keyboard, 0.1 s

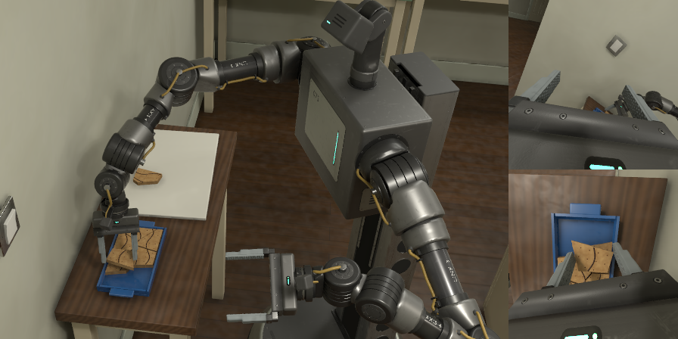R -287 1263 1146, 5 95 -31, -98 -1 -17, 66. L 1 990 829, -100 7 -3, -6 -43 90, 110. Camera 1325, 3 64 77, 100 -4 0

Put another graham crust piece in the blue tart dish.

R> a1 f1 s11 k1 q3 j1 x2
